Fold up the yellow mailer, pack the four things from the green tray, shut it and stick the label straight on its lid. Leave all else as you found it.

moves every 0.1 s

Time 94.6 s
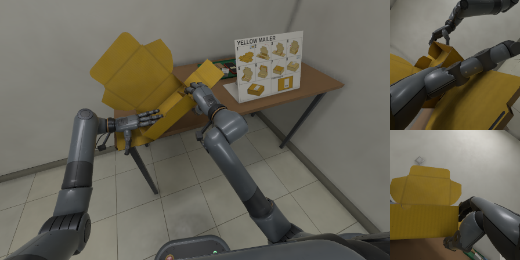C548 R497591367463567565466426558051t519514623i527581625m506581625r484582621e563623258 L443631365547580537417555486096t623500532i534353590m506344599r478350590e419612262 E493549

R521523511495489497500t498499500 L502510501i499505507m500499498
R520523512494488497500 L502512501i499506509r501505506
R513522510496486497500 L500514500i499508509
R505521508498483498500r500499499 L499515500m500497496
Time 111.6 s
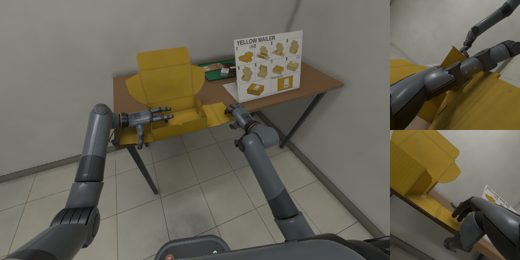C548 R540626381479578560475437573052t517512624i527581625m506581624r484581621e573622250 L456628369549581534418556485096t623500532i534352590m506410630r479362604e423612266 E493549

R494494514
R496487509500499500500
R498479504
R500475502501498500500
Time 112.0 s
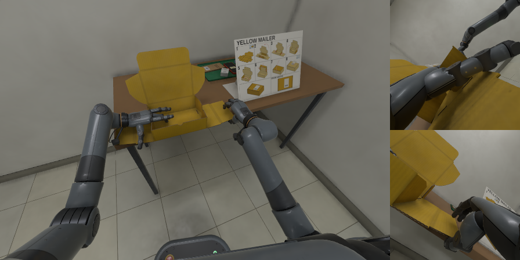C548 R539620384478577559474437573052t517512624i527581625m506581624r484581621e573621255 L456628369549581534418556485096t623500532i534352590m506410630r479362604e423612266 E493549

R499474501502498500500
R497474499502497501500
R495474498502497501500
R493477497503498501500
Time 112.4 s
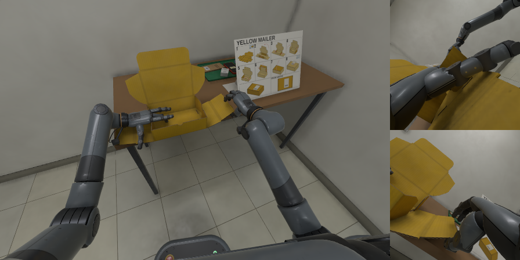C548 R538609384475575561472434570052t517512624i527581625m506581624r484581621e577620258 L456628369549581534418556485096t623500532i534352590m506410630r479362604e423612266 E493549

R493480498503498501500e499500502
R495489499
R498497501
Rt500502500
hold
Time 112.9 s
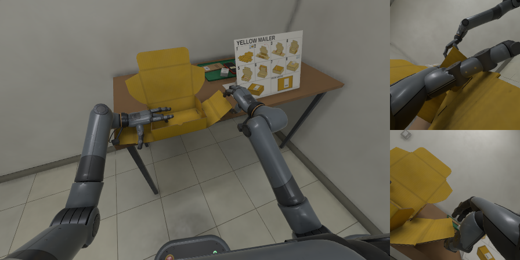C548 R536603383473573563472432567052t517512624i527581625m506581624r484581621e577620258 L456628369549581534418556485096t623500532i534352590m506410630r479362604e423612266 E493549

R498499501500500500500
R493492499502499501500t500502500
R487484496503498501500
R482478494503498501500
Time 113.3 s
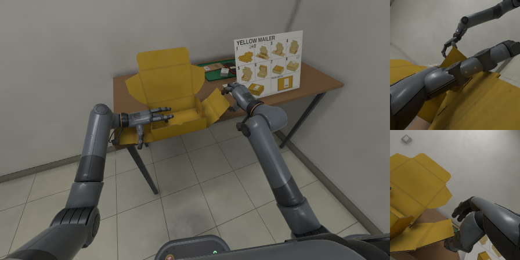C548 R533598381471571565471429565052t516512624i527581625m506581624r484581621e576620258 L456628369549581534418556485096t623500532i534352590m506410630r479362604e423612266 E493549

R478475493504498502500
R473478492504497502500
R469483491503497502500
R467486490503498502500
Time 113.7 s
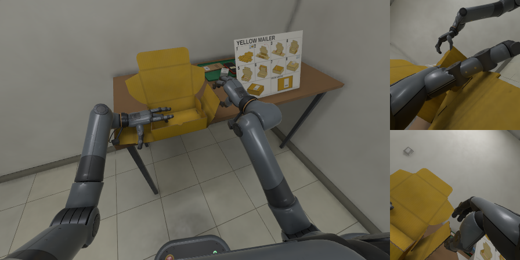C548 R521588377467566567471425559052t516512624i527581625m506581624r484581621e571621260 L456628369549581534418556485096t623500532i534352590m506410630r479362604e423612266 E493549

R465488489503497501500t501502500
R464493489502497501500e489502501
R465500490500497500500e491501501
R468506492e482503496
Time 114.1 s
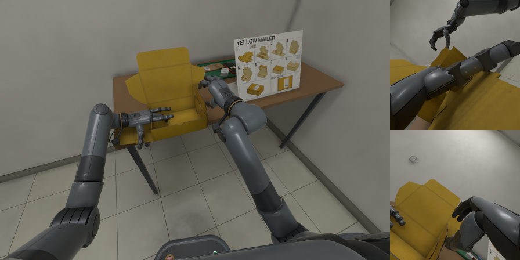C548 R507586371464564568469423556051t516513624i527581625m506581624r484581621e564622259 L456628369548581534418556485096t623500532i534352590m506410630r479362604e423612266 E493549

R474509495499498500500e481503493
R491515501498495499500e506499500
R508520508496491497500t503500500e535493510
R517524513494489497500 L498517499
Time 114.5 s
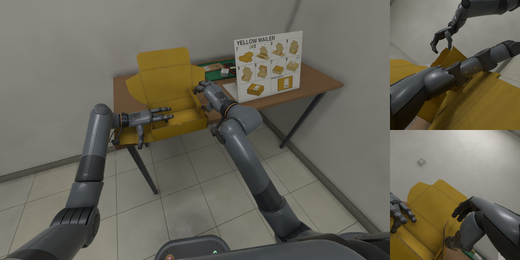C548 R505592372460568562462426556048t516516623i527581625m506581624r484581621e567622260 L456628369548581534418556485096t623500532i534352590m506410630r479362604e423612267 E493549

R518525514494488497500t502497500
R511523511496485497500
R504521508498483498500t502497500
R499521507498482499500t500498500
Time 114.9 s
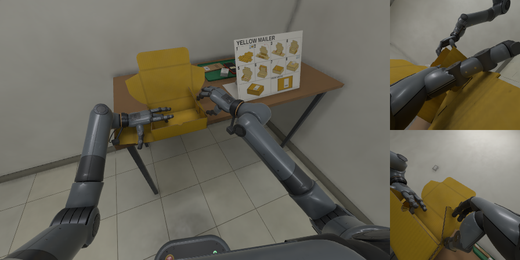C548 R509601375450572549448430549052t518513623i527582625m506581624r484581621e589611268 L456628369549581534418556485096t623500532i534352590m506410630r479362604e423612267 E493549

R497517505499482500500t499499500i500498500
R497513505498482499500i500497500
R497509506497482497500
R496504506497482497500
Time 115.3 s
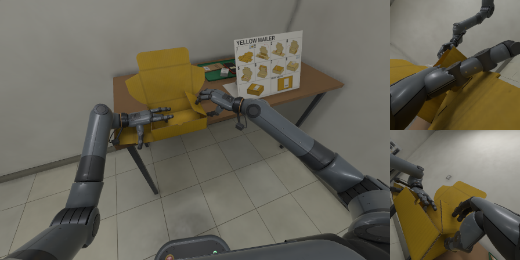C548 R508605376441574533435432535053t517512623i527582625m506581624r484581621e603593280 L456628369549581534418556485096t623500532i534352590m506410630r479362604e423612267 E493549

R494502505498482497500i500496500
R494502505498481496500
R494502505498481496500
R494502505498482496500
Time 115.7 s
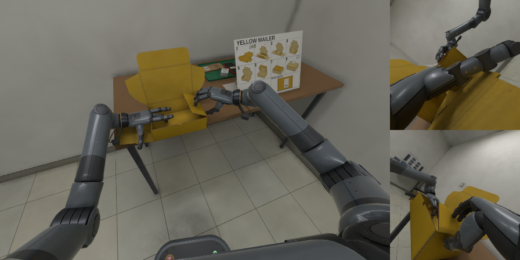C548 R507605377438577515425436518051t517512623i526579625m506581624r484581621e595592289 L456628369549581534418556485096t623500532i534352590m506410630r479362604e423612266 E493549

R494503505499483497500
R495503504499489498500i500501500
Ri500501500
hold
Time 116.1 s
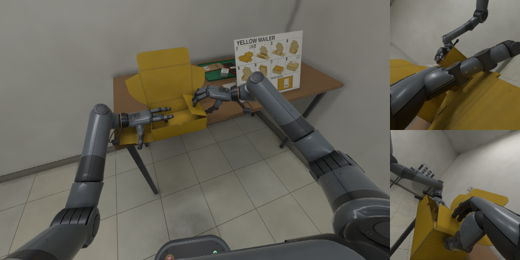C548 R505605377438578507422438508051t517512623i526579625m506581624r484581621e590590296 L456628369549581534418556485096t623500532i534352590m506410630r479362604e423612266 E493549

Ri500501500
Ri500502500
hold
L499517497498499501500
L499517495496499501500
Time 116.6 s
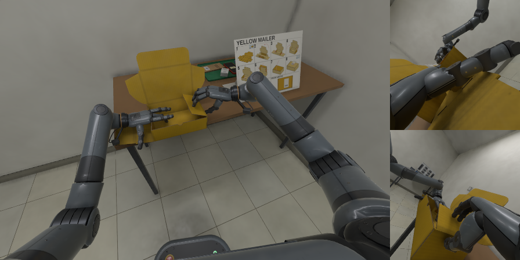C548 R505605377438578507422438508052t517512623i527581624m506581624r484581621e590590296 L456628369549581533419556483096t623500532i534352590m506410630r479362604e423612266 E493549

L500517494495500500500
L500517493494501500500
L500518493494501500500
L500517493495501501500
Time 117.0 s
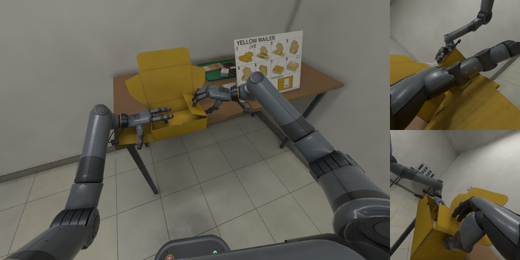C548 R506605377438578507422438508052t517512623i527581624m506581624r484581621e590590296 L456628367550582529420556480096t623500532i534352590m506410630r479362604e423612266 E493549

hold
L500517496498501501500
Li500503504r499492490
Ri500500501
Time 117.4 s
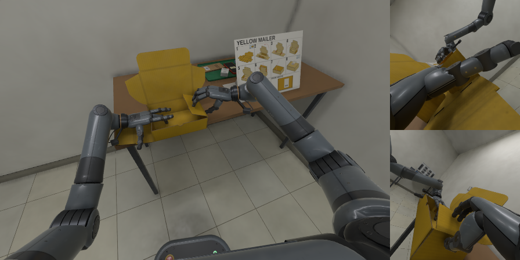C548 R506605377438578507422438508052t517512623i527581625m506581624r484581621e590590296 L456628367551582528420557479096t623500532i534354593m506411630r478358600e423612265 E493549

Lr499491489
Li500498497r499492490
R499502502500499499500 Li501496494r500497496
R497502504500494496500 Lr500501502
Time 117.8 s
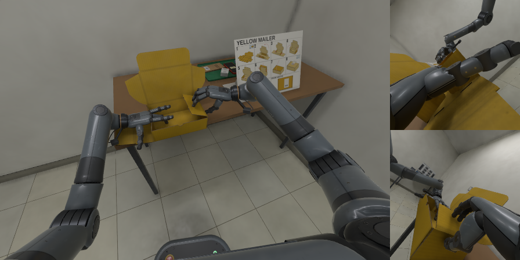C548 R506605378439579506421439507053t517512623i527582625m506581624r484581621e590590296 L456628367551582528420557479096t623500532i534355594m506411630r477350590e423612266 E493549

R495503505500489493500
R494504506500486492500i500499499
R494504506501485492500
R494503505501485492500
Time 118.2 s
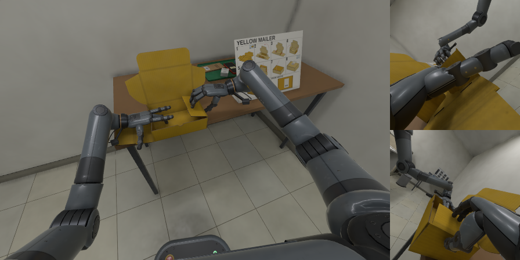C548 R504606379447585495416447489052t517512623i527581625m506581624r484581621e582584305 L456628367551582528420557479096t623500532i534354593m506411630r478352593e423612265 E493549

R495504505501486491500
R495504505501488490500
R494505505501489489500
R493505505503493487500m500501501
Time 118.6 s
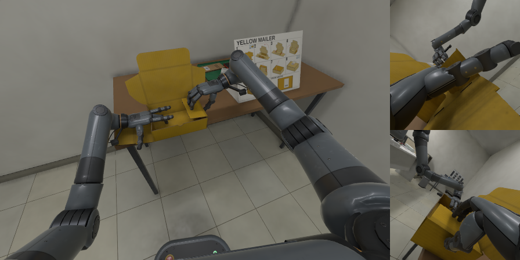C548 R502607380461591488413460473052t517512623i527581624m506580624r484581621e571576313 L456628367551582528420557479096t623500532i534354593m506411630r478352593e423612265 E493549

R493506504504496485500
R494507504505498484500
R494507504505499485500m500501501
R496505503503499490500e497492503
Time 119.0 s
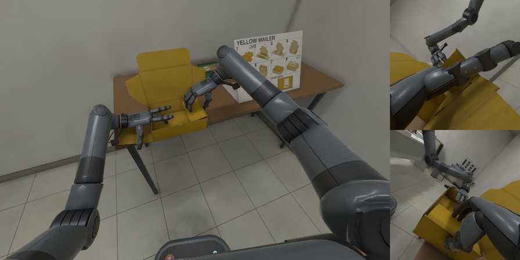C548 R501609381482598494407481468053t517512623i527581624m506581625r484581621e567572316 L456628367551582528420557479096t623500532i534354593m506411630r478352593e423612266 E493549

Re499495502
R500503502
hold
R499504502500501499500
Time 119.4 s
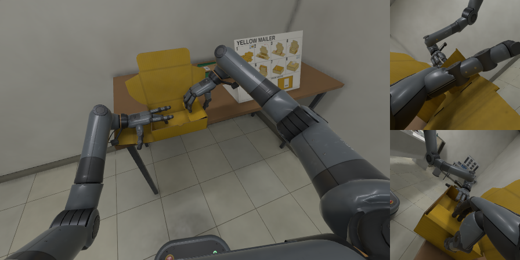C548 R501610381483598495407483468053t517512623i527581624m506582625r484581621e567571316 L456628367551582528420557479096t623500532i534354593m506411630r478352593e423612266 E493549

R498510501502501494500
R498516501503500490500
R501520502502499491500
R504520504502498494500m500499500
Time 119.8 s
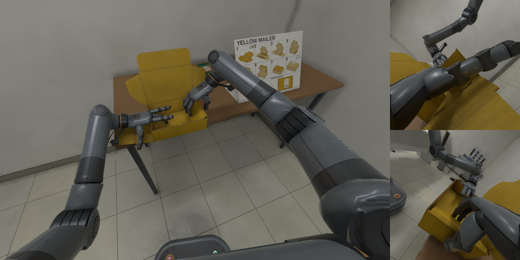C548 R502615381495600498406494467053t517512623i527581624m506582625r484581621e566571316 L456628367551582528420557479096t623500532i534354593m506411630r478352593e423612266 E493549

R507519504502498495500
R507517504501498495500m500499499
R505512503
hold
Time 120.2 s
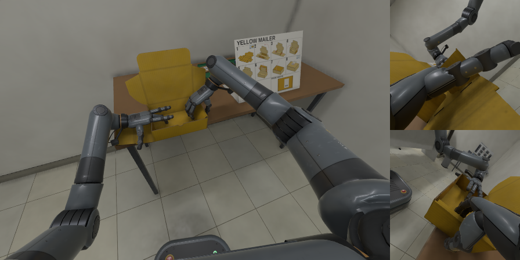C548 R504620382499600500407499464053t517512623i527582624m506582624r484581621e564571317 L457628367551582528420557479096t623500532i534354593m506410630r478352593e423612266 E493549

R502504502m500499500
hold
Rt501508500i500500501m500500501r501493500
Rt503519501r501492502
Rt503519501i499490500m500491500r501486498
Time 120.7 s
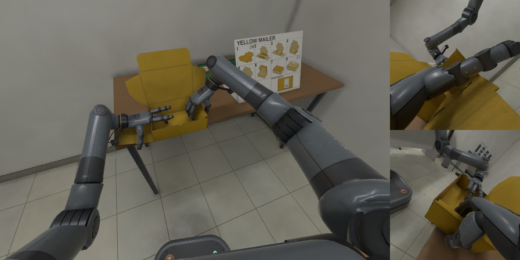C548 R504620382499600500407499464044t519523624i527583625m506582625r485578622e565571317 L457628367551582528420557479096t623500532i534354593m506410630r478352593e423612266 E493549

Rt503519500i499493502m500493503r501485497
Rt503519497i499485498m500487498
Rt504527493i499485497m500486496
R501503502500500500500t504529492i499486498m500486496
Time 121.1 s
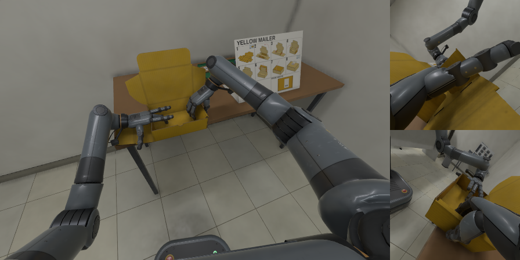C548 R504620382500600500407500464029t520529625i526575625m506574625r485571621e564571316 L456628367551582527420557479096t623500532i534354592m506410630r478352593e423612266 E493549

Rt505529492m500489497
Rt505529491
Rt505529491
hold
R498503501 L499516497
hold
R499503501
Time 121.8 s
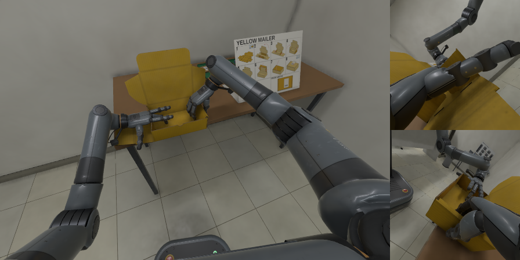C548 R504620382500600500407500463027t520531626i526575626m506574625r485571621e564571317 L456628367551582527420557479096t623500532i534354592m506410630r478352593e423612265 E493549

R501503501 L501516498 B500500503
R503503500500502500500 L503516498 B501500507
R504503499 L505517497499502502500 B502500511
R505503499499502501500 L505516497 B502500515
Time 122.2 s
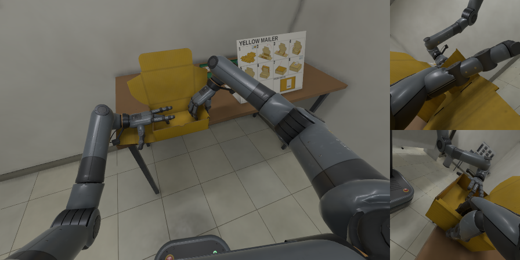C548 R506620382501600500407501464027t521531626i526575626m506574625r485570621e566572316 L458628367551582527420556480096t623500532i534354592m506410630r478352593e423612266 E493549

R506503499499503501500 L506516498499502502500 B502500519
R508503498500503501500 L508516499499502502500 B503500521
R511504498500504501500 L511516500499503501500 B504500522
R515504498499505501500 L514516501499503501500 B504500523
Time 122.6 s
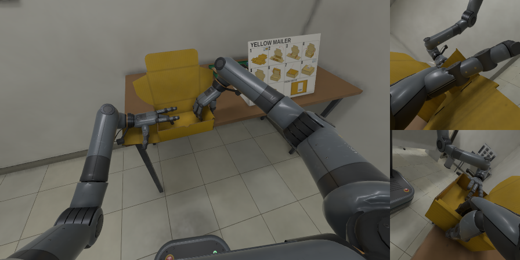C548 R512620381501600501405501467027t521530626i526574626m506573625r485570620e572573314 L464628367552582525419556483096t623500532i534354592m506410630r478352593e425612267 E493549

R517504497499505501500 L516516502499504501500 B503500523
R517504497500505501500e523502491 L516516502498504501500 B503500522
R518504497500505501500 L517516502498504502500 B503500519
R518504497499505501500 L517516502498503502500 B503500517
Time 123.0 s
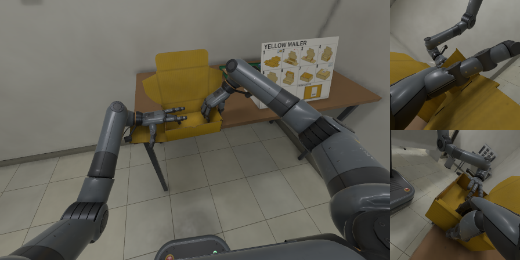C548 R521620379500600501404501473026t521531626i526574626m506573625r485570620e582574310 L472628367553582522418556488096t623500532i534353592m506410630r478352593e428611270 E493549

R517504498499505501500 L516517502498503501500 B502500513
R515504498499504501500 L515517502498503501500 B501500509
R513504499499504501500 L513517503498503502500 B501500504
R513504499 L512517503i500501502r500502503
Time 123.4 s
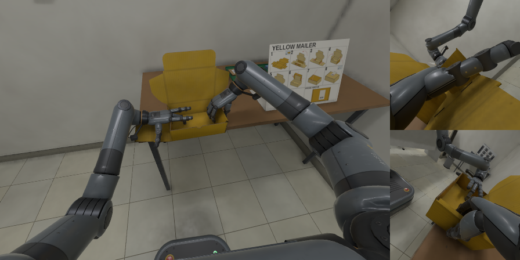C548 R528620377500600500403500477025t520533626i526574626m506573625r485571621e588574307 L478628368555581520419558492096t623500532i534353592m506412629r478352593e431611272 E493549

R513503500499503500500 L512517503498502503500i500500499r500501502
R512503501500503500500 L511517502r500500499
R509503502 L508517501i500500499r500497495
Li499505506
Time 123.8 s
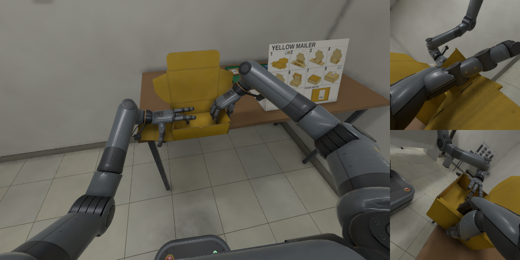C548 R531620376500600501402500478024t521534626i526575626m506574625r485571621e590575306 L481628368556581519419558493096t623500532i534354592m506412629r478354595e432610274 E493549

R503503503 Li499508510
R501503503 L500516500r499496494
L499517500
R500503504 L498517500
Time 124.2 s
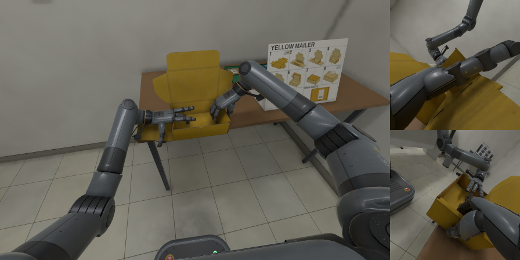C548 R531620376500600501402500478024t521534626i526575626m506574625r485571621e590575306 L481628368556581519419558493096t623500532i533361601m506412630r478351592e432610273 E493549

hold
R501502502500500500500
R501503502500499500500t498518494i499487497m500495499r500499500
R501505503499496500500t500531487i498479494m500491497r500497500
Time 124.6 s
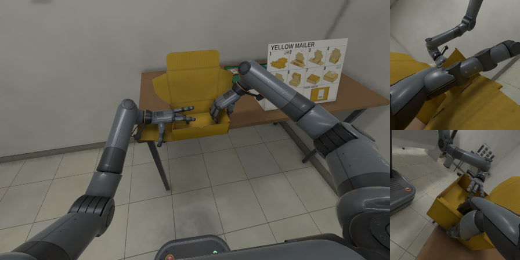C548 R530620376500600501403501476024t520534626i526575626m506574625r485571621e590574306 L481628368555581519418557493096t623500532i533362601m506411630r478351591e432610273 E493549

R501506504499495500500t502543478i498471491m500487496r500495499
R501506504499497500500t503542478
R500505503498499504500t503540479r500495499
R501504503496500511500
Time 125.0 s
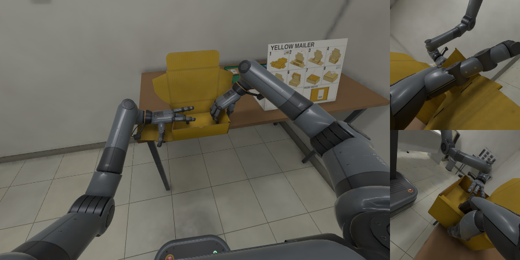C548 R531620377497600499404497473020t520537625i526575626m506573625r485570621e588575307 L481628368555581519418557493096t623500532i533362601m506411630r478351591e432610274 E493549

R502504504495500517500
R501503504495500519500
R501503503495500519500t503537480m500487495r500493498
R500503503494500520500
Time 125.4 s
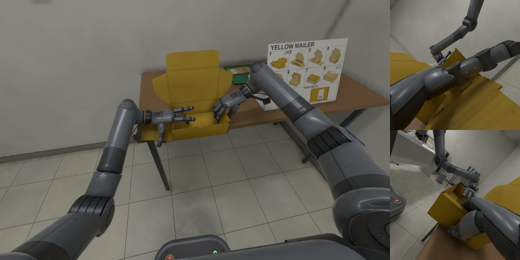C548 R532621377473596492408471474018t520539624i526575626m506574625r485572621e587578306 L481628368555581519418557493096t623500532i533362601m506411630r478351591e431610273 E493549

R499504503495500517500
R497505503t503535482i498470491m500486495
R496506503499500505500
R496508503
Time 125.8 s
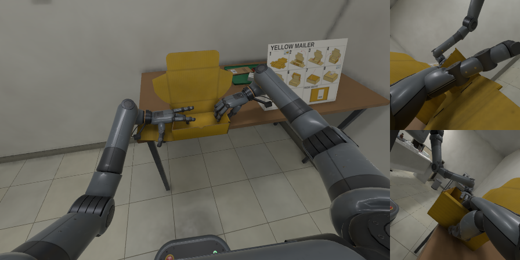C548 R532621377464593489411462475018t520540623i526575626m506574625r485572621e585579307 L481628368555581520418557493096t623500532i533362601m506411630r478351591e432610274 E493549

R496509502
hold
Rt504534483
L500518500
hold
Rt502520492i499483496m500492497r500495499
Rt500502500i500498500m500499500r500499500
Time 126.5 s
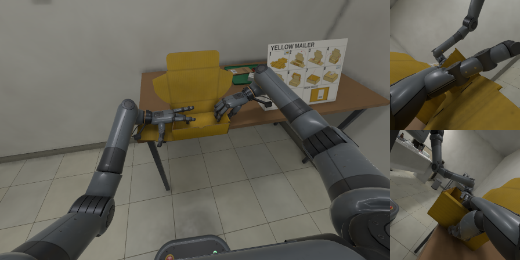C548 R532621377464593489411462474019t520540624i526576626m506574625r485573622e585579307 L481628369555581520418557493096t623500532i533362601m506411630r478351591e432610274 E493549

Rt500499500i500501500m500501500r500501500
Ri500501500m500501500r500501500
hold
Rt499502499
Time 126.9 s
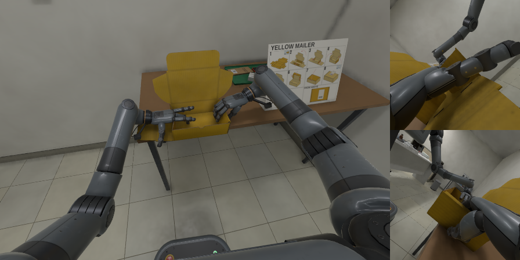C548 R532622377462592489412460475026t520536624i526579626m506577626r485575622e584580307 L481628368555581519418557493096t623500532i533362601m506411630r478351590e432610274 E493549

R498507502t499503499i500498500
Rt499504499i500497500m500498500
Rt497501499i499494499m500497499r500498499
Rt497505498i499492498m500496498r500497499 L500518500
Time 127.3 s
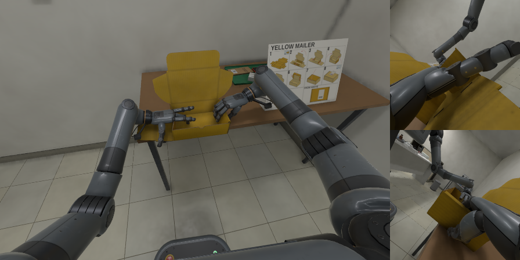C548 R532622377461592489412460475025t520535624i526578626m506576625r485574621e584580307 L481628368555581519418557493096t623500532i533362601m506411630r478351590e432610274 E493549

Rt498509497i499490498m500495498
Rt499515495i499489498m500495499
Rt501521492i499487498m500494499r500497500
Rt501523490i499486497
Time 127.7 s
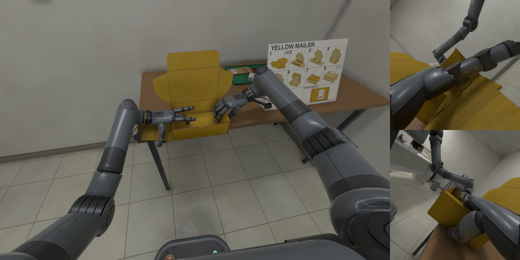C548 R532622377462592489412460475020t519537623i526574625m506572624r485571621e584580307 L481628368555581520419558493096t623500532i533362601m506411630r478351590e432610274 E493549

Rt501521492r500497499
Rt501519493i499490498m500497499r500497499
Rt501517493m500498499
R497505503500500499500t501511496i500495499m500499499r500499500
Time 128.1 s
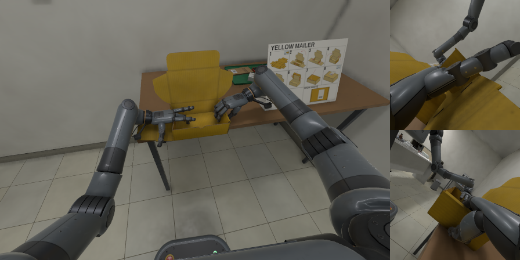C548 R532622377463592489411461475019t519537623i526573624m506572624r485570620e584580307 L481628368555581520419558493096t623500532i533362601m506411630r478351590e432610274 E493549

R495502503502500493500t500502499i500499500m500499500r500500501 L499518500
R493500502504500488500t500499500i500501500m500501500r500501500
R493499501504501485500t500498500i500501500m500502500r500502500
R495499502505501484500t499499500i500502500m500503500r500503500
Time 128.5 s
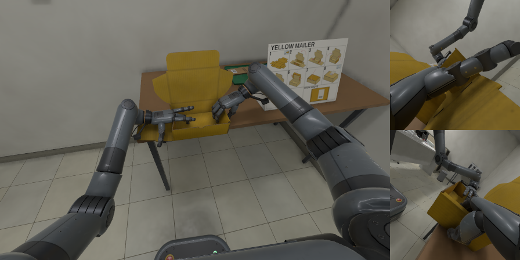C548 R531621376481598494405481474025t520533624i526575624m506573624r485571621e587578306 L481628368556581520419558493096t623500532i533362601m506411630r478350590e432610273 E493549

R496500502505500484500t499499500i500503500m500503500r500504500
R497501502504500486500t499491500i501507500m500506501r499506500
R497502502502500490500t498485499i501507500r500504500
R499502502501500494500t498485499i501506500r500501500
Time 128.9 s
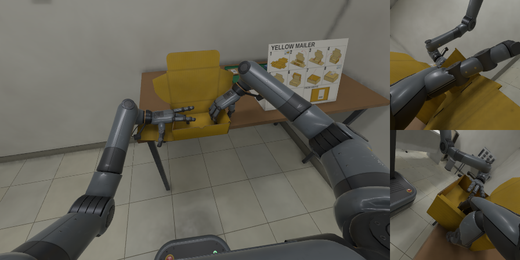C548 R530621377499600500404499473041t518523623i527582624m506580625r485577621e588576307 L481628368555581519418557493096t623500532i533362601m506411630r478350590e432610273 E493549

Rt499492500m500502500r500498500 L500517500
Rt499498501i500499501
R501502502i500497501
Rt500501500i500495500
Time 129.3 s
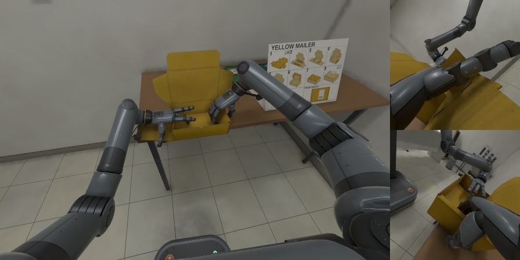C548 R530621376500600500404500473047t517518624i527582625m506581625r485576621e588575307 L481628368555581519418557493096t623500532i533362601m506411630r478350590e432610273 E493549

Ri500495500m500499500
Rm500498500
R502503503i500496500m500497500
Ri500496499m500496500
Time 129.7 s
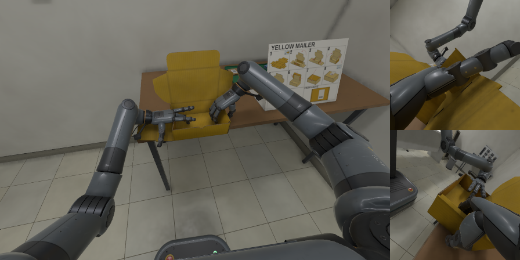C548 R531621377500600500404500473044t517519623i527580625m506579625r485575621e588575307 L481628368555581519418557493096t623500532i533362601m506411630r478350590e432610273 E493549

Ri500496499m500496500
R501502502i500496499
hold
Rm500498500
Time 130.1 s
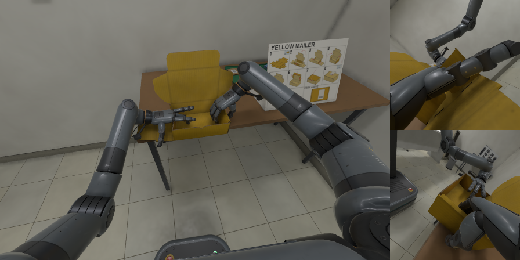C548 R531621377500600500404500473042t517519623i526577624m506576625r485575621e588575307 L481628368555581519419558493096t623500532i533362601m506411630r478350590e432610273 E493549

R500502502 Li501495494m500501500r500503504
Ri500498500m500498499 Li501491489m500486499
R499502502m500498499 L499517500i501490488m500483499
Rm500498499 Li501492489m500483498r500497496
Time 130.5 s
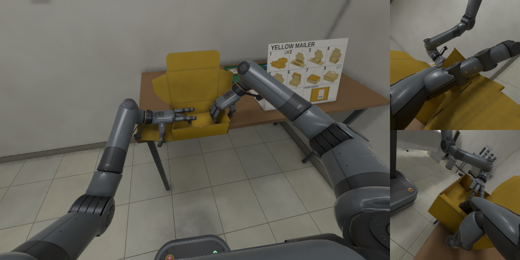C548 R531621376500600500404500473041t517519623i526577624m506575624r485575621e587575307 L481629368553582519417555493096t623500532i534352590m506397629r478355596e431610273 E493549

L498516500i500497496m500494500r499496494
Ri500499500m500498500 Li499504505m500504501
Li499507510m500507502r500496494
Ri500500501
